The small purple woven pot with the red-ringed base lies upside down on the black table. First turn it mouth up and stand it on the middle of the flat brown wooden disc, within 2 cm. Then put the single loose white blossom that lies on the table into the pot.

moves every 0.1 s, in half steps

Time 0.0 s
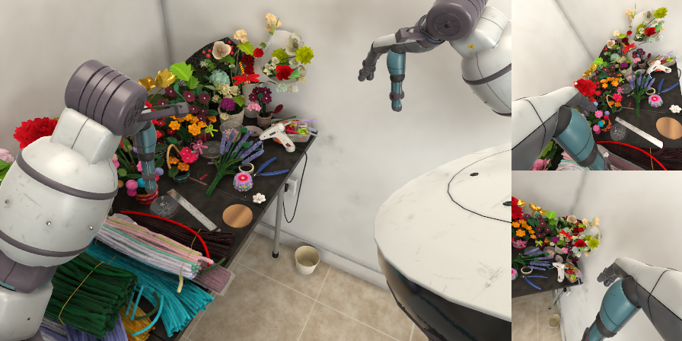C543 R577612444500600499470501596119t521486652i530630654m506630655e674620384 L447624390500600500529500404119t521514652i530370654m506370654e404648299

hold
L506500501500496500500t500497501i500503501m500504500
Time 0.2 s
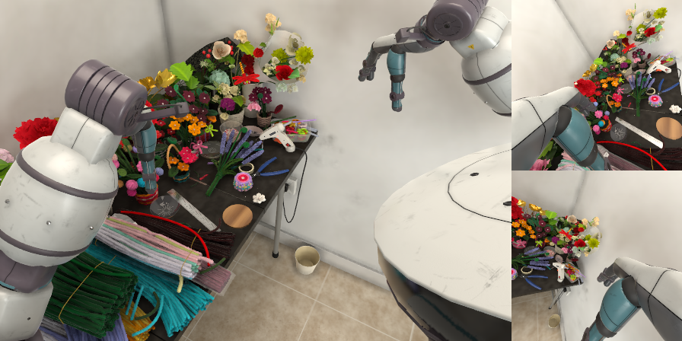C543 R577612444500600499470501596119t521486652i530630654m506630655e674620384 L447624390500600500530500404119t521513652i530370654m506370654e404648299

L516500502500492500500t500493501i500507501m500507500e497488506
L537502505500482500500t500490501i500510501m500510500e494472517
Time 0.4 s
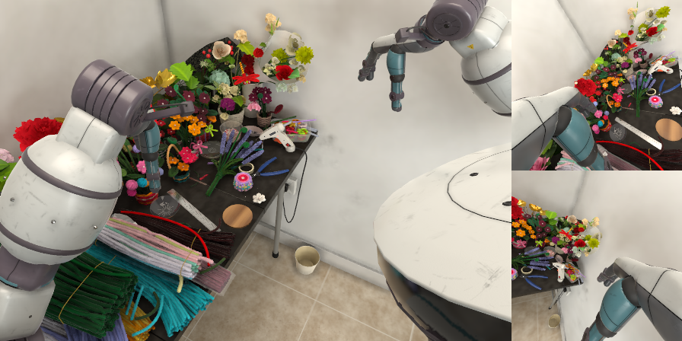C543 R577612445500600499470501595119t521486652i530630654m506630655e674620384 L449624390500600500533500406112t522508653i530376655m506375654e404647300

L558500508500470500500t500489500i500510500m500511500e490446532
L570502513500464500500t500490500i500510500m500511500e485416538
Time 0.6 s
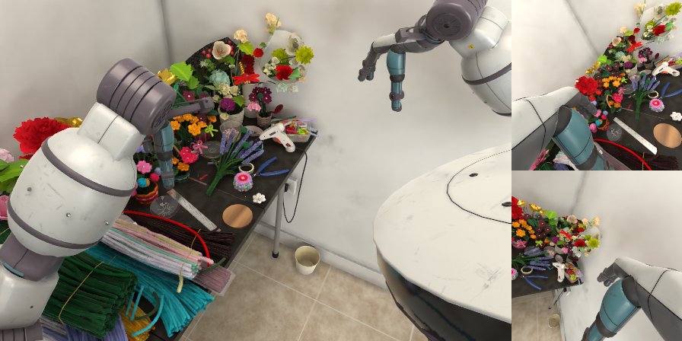C543 R577612444500600499470501596119t521486652i530630654m506630655e674620384 L456625391500600500544500410098t522501653i530383655m506382654e403643303

L569504517500464500500t500490500i500510500m500511500e480390535
L565506520500466500500t500490500i500510500m500511500e482380535
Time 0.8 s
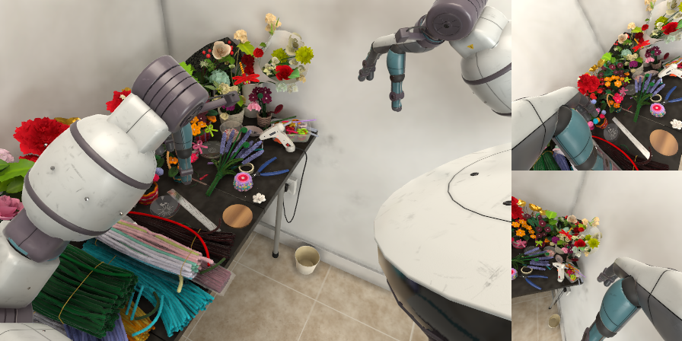C543 R577612445500600499470501595119t521486652i530630654m506630655e673620384 L462625393499600500555500416085t522495653i530390655m506389654e401632307

L561508522500466498500t500489500i500510500m500511500e493378541
L562510524500466498500t500498500i500499500m500501500e504380548
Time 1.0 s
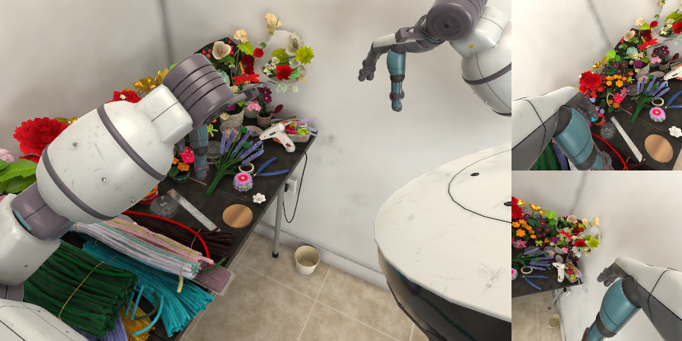C543 R577612444500600499470501595119t521486652i530630654m506630655e674620384 L468626395500600500564500423073t522489653i530396655m506396654e400620311

L561514532500464498500t500495500i500502500m500501500e518380556
L564518538502462500500t500499500i500502500m500502500e533382566
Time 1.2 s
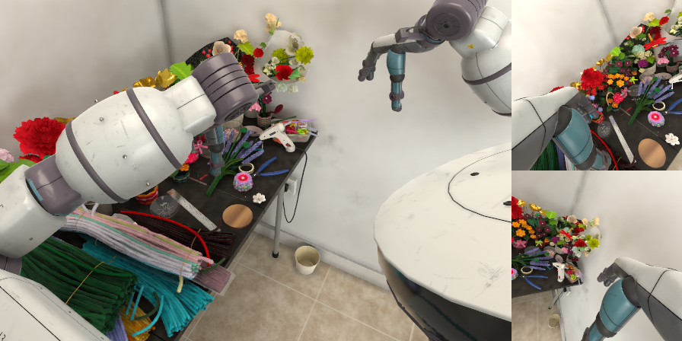C543 R577612444500600499470501596119t521486652i530630654m506630655e674620384 L475628399500600499573500432073t522488653i530394655m506395654e402608317

L560522542502460500500t500496500i500503500m500505500e546398573
L556524545500462500500t500497500i500504500e556410573
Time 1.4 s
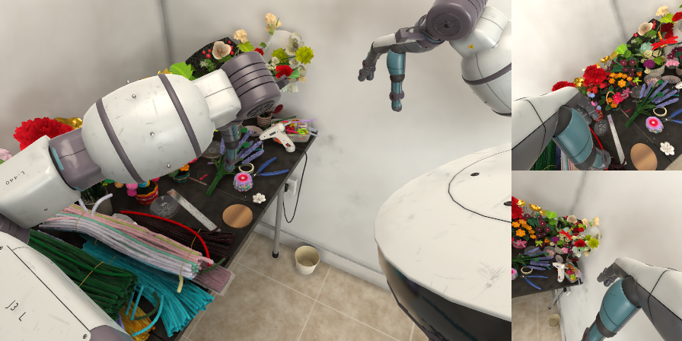C543 R577612444500600499470501595119t521486652i530630654m506630655e674620384 L481630403500600500582500443069t522487653i530396655m506398654e406597324

L551528550500462498500t500498500i500501500m499500500e562430572
L545528552500460500500t500494500i500504500m500501500e566436570
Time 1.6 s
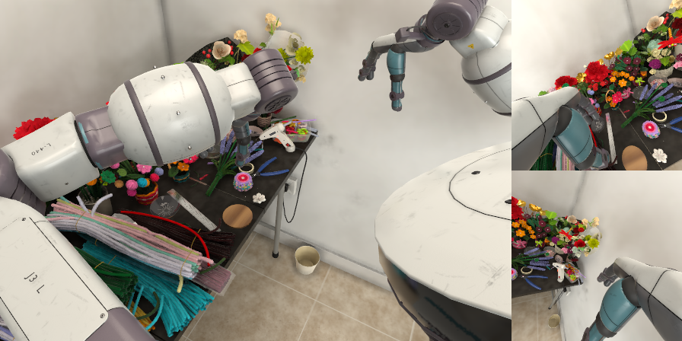C543 R577612444500600500470501596119t521486652i530630654m506630655e674620384 L485633408500600500589500455066t522485653i530398655m505398654e412589331

L541536553500460500500t500499500i500502500e568456568
L538536558500462500500t500498500m500502500e569464563
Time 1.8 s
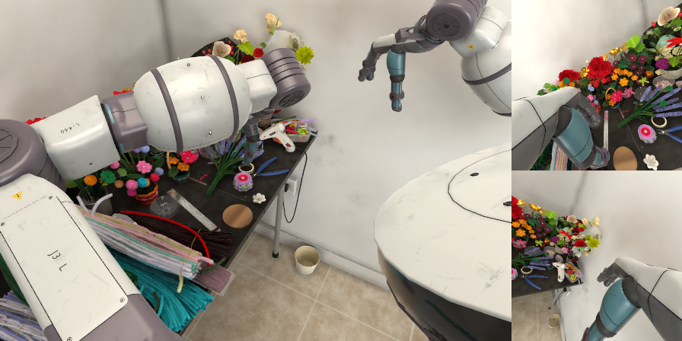C543 R577612445500600499470501596119t521486652i530630654m506630655e674620384 L489637413500600499595500468063t522483653i530400655m506399655e419585338

L532542556500462500500t500502500m500501500e566472558
L525546555502462500500e570464553
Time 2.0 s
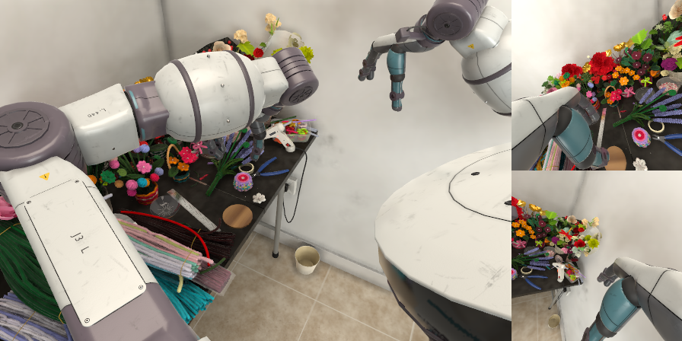C543 R577612444500600500470501596119t521486652i530630654m506630655e674620384 L492642419500600499598500481063t522483653i530400655m506400655e426582344

L520550556502460500500e569466549
L516546558502460500500e575458545
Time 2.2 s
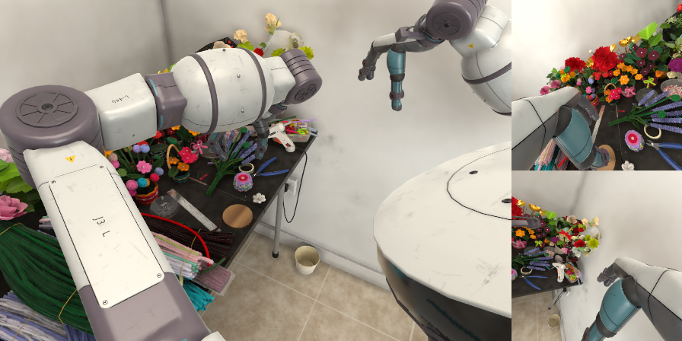C543 R577612445500600500470501596119t521486652i530630654m506630655e674620384 L494646425500600500600500495064t522484653i530400655m506400655e433578349

L511556551500462500500e575472545
L506558548500462500500e572478541
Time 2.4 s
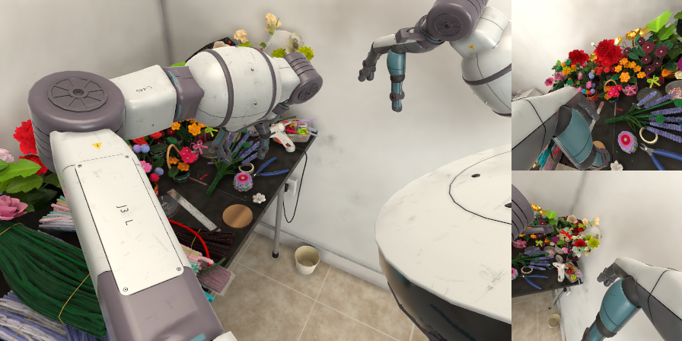C543 R577612444500600500470501596119t521486652i530630654m506630655e674620384 L495652430500600499600500508064t522484653i530400655m506400655e441575354

L500562544500462500500e570484537
L495562541502460500500e565490534
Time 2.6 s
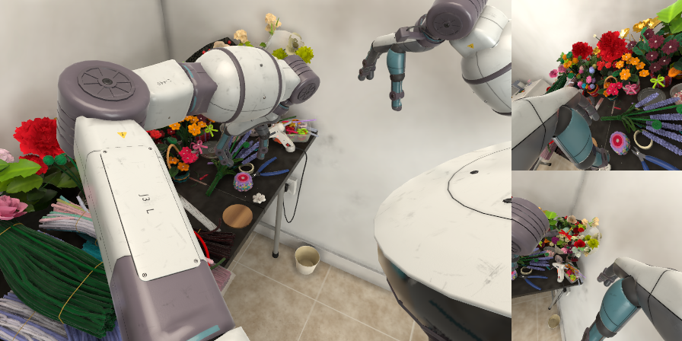C543 R577612445500600499470501596119t521486652i530630654m506630655e674620384 L495658434500600499598500522064t522484653i530400655m506400655e448573358

L492562529502460502500e553516531
L491550523502462500500e533528522
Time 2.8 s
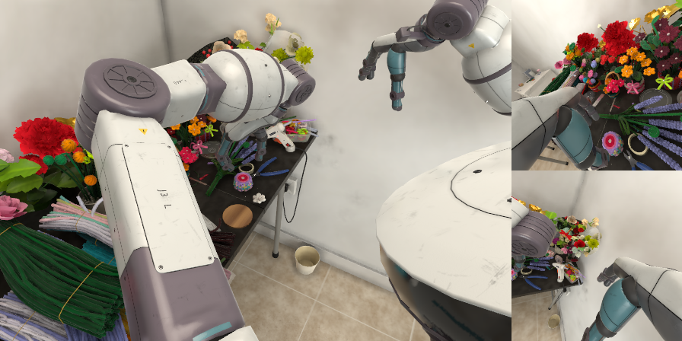C543 R577612444500600500470500596119t521486652i530630654m506630655e674619384 L494664437500600500594500535064t522484653i530400655m506400655e454574361

L493544509500472500500e516538516
L493524507500482500500e507522507
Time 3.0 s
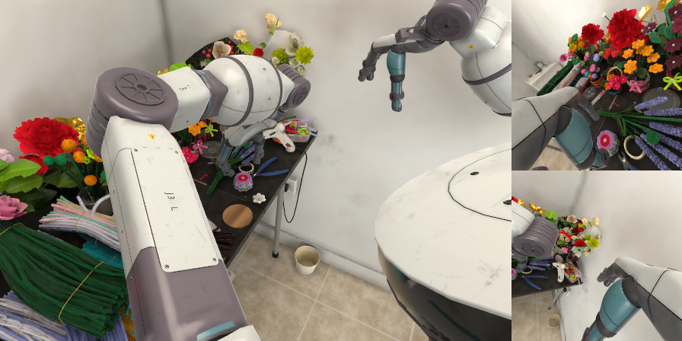C543 R577612445500600499470501595119t521486652i530630654m506630655e674620384 L493668438500600500590500544064t522484653i530400655m506400655e456578363

L498510502
L500502500
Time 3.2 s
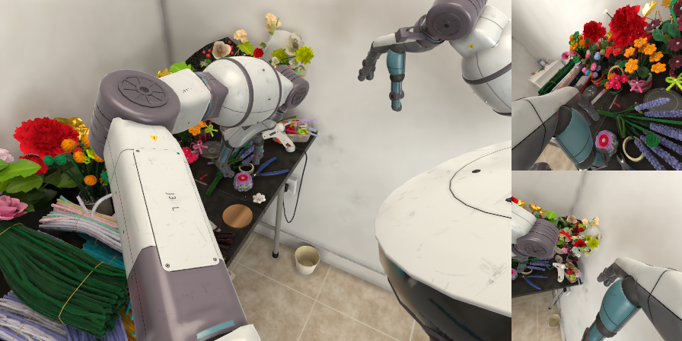C543 R577612444500600500470501595119t521486652i530630654m506630655e674619384 L493669438500600500589500546064t522484653i530400655m506400655e456579363

hold
hold
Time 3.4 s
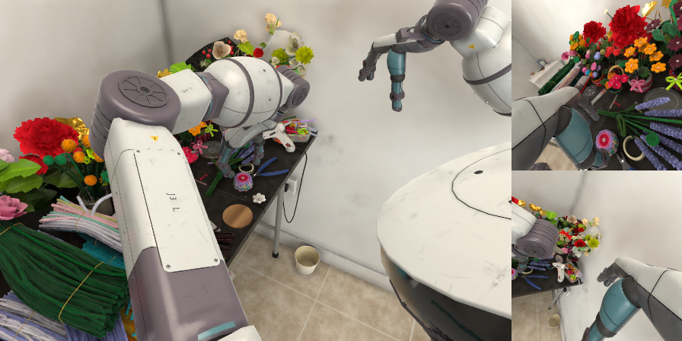C543 R577612444500600500470501595119t521486652i530630654m506630655e674620384 L493669438500600500589500546064t522484653i530400655m506400655e456579363

hold
L500510498
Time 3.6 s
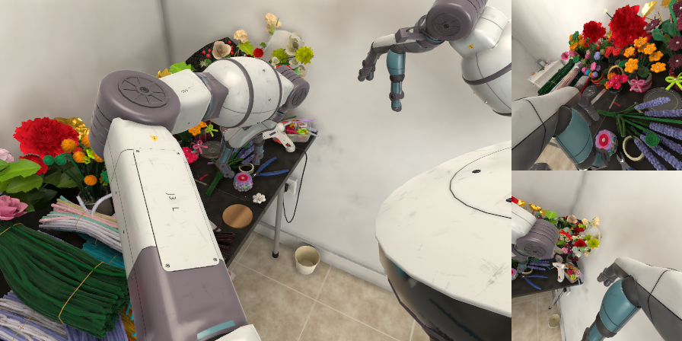C543 R577612445500600499470501595119t521486652i530630654m506630655e674620384 L493669438500600500589500546064t522484653i530400655m506400655e456579363

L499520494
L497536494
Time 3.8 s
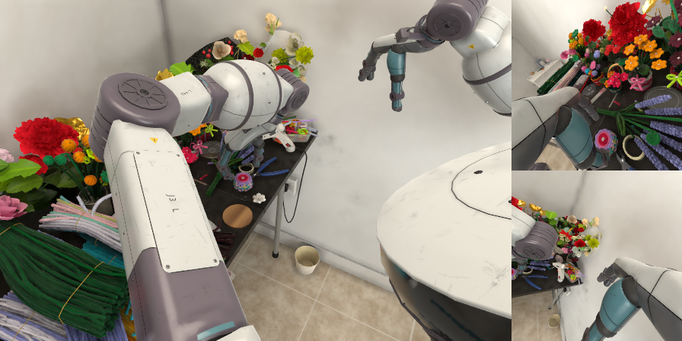C543 R577612444500600500470501595119t521486652i530630654m506630655e674620384 L493671437500600500589500546064t522484653i530400655m506400655e456580363

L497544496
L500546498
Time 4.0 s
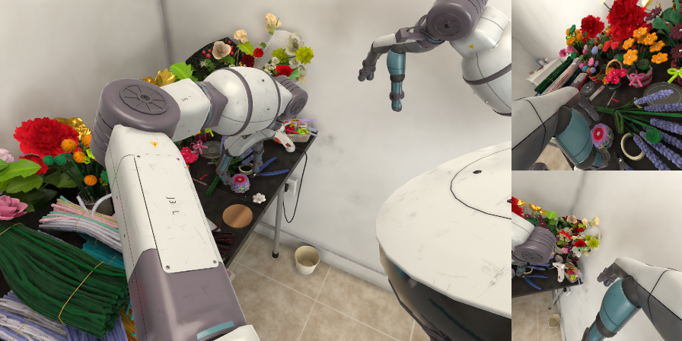C543 R577612445500600499470501595119t521486652i530630654m506630655e674620383 L493676437500600500589500545064t522484653i530400655m506400655e456583364

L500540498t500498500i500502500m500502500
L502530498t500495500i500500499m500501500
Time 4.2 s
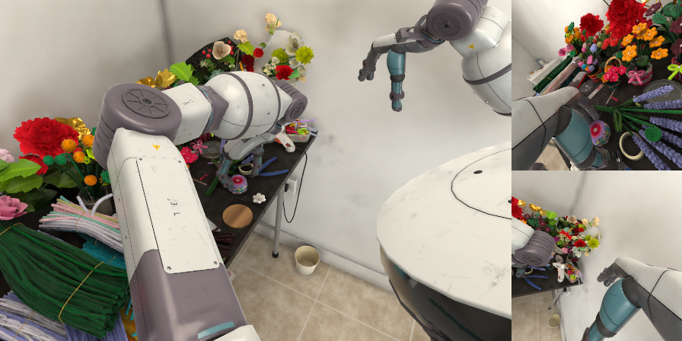C543 R577612444500600500470500595119t521486652i530630654m506630655e674620384 L492679437499600500589501545062t522484653i530400655m506401654e456585364

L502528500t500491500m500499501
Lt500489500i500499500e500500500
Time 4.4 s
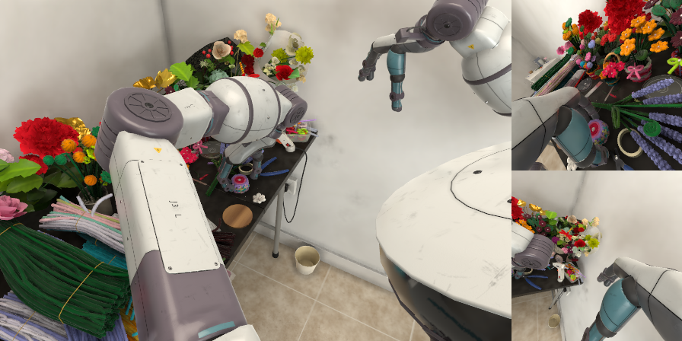C543 R577612445500600499470501595119t521486652i530630654m506630655e674620383 L493682437500600500589500545057t522478653i530400654m506400654e456587364

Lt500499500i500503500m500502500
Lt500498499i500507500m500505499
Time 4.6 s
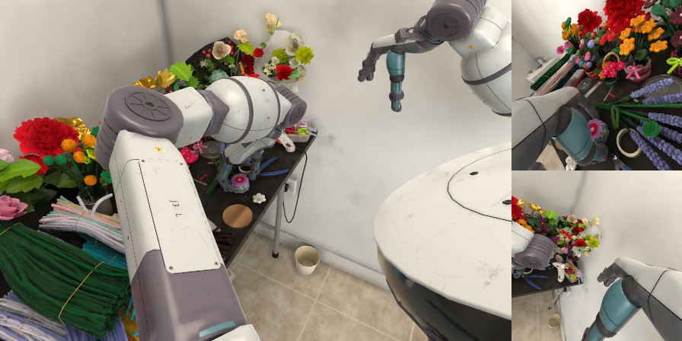C543 R577612445500600499470501595119t521486652i530630654m506630655e674620384 L493682437500600500589500545054t522476653i530402654m506401654e456587364

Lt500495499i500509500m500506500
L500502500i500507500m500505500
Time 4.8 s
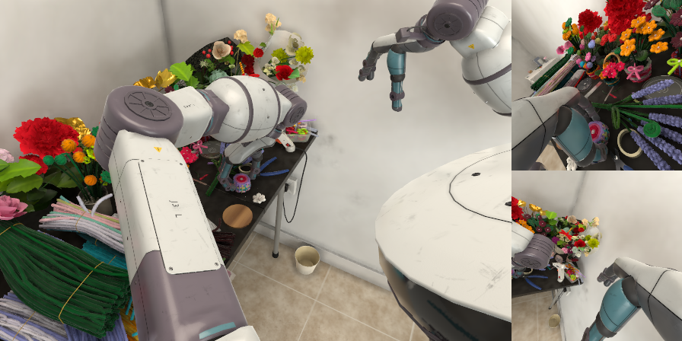C543 R577612444500600500470501595119t521486652i530630654m506630655e674620384 L493681437500600500589500545046t522473653i530407654m506405654e456586364

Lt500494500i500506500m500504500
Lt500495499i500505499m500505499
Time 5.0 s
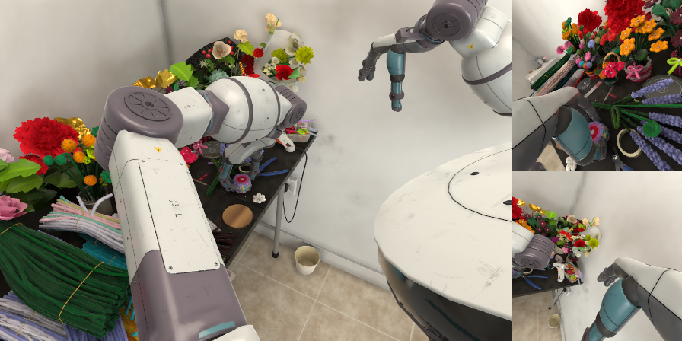C543 R577612445500600499470501595119t521486652i530630654m506630655e674620384 L493682437500600500589500545043t522471653i530409654m506407654e456587364

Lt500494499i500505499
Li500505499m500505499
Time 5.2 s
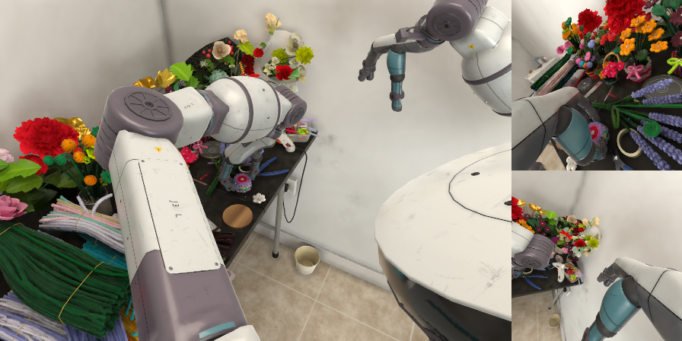C543 R577612444500600499470501595119t521486652i530630654m506630655e674620384 L493682437500600500589500545041t522471653i530410654m506408654e456587364

R498502498500500502500t500503501i500497501m500497500 L500496500t500493499
R492504497499500508500t500506501i500493501m500493500 L500488500m500503500
